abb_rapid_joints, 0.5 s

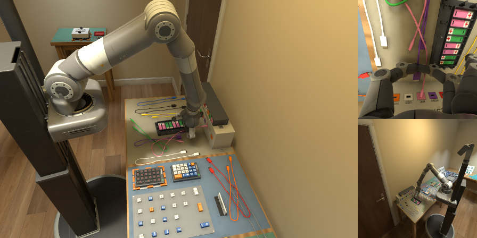R joints 17 52 13 109 -12 23 -93, 561 -16 869, 2 14 -99, 11 98 14, 0, tips 0 -10 157, 30 117 163, 0 11 160, -30 117 164. Torso joints 900. Base. Camera 149 -727 1716, 33 66 -68, 92 -39 7
MoveAbsJ [17.3,52.1,13.1,108.8,-12.1,23.2,-92.8], vmax, fine, tool0;
g_MoveTo 0.0;
Set_thumb [0.0,-10.0,157.4];
Set_index [30.3,116.8,163.1];
Set_middle [0.0,10.5,159.5];
Set_ring [-30.3,117.0,163.6];
Set_torso [900.0];
Set_base [0.0,0.0,0.0];

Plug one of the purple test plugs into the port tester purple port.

MoveAbsJ [3.5,53.8,7.8,98.2,-12.7,31.9,-82.6], vmax, fine, tool0;
g_MoveTo 0.6;
Set_thumb [0.0,-7.9,156.4];
Set_index [30.3,116.0,164.3];
Set_middle [0.0,6.4,157.6];
Set_ring [-30.3,116.8,163.5];
Set_base [0.1,0.0,0.0];
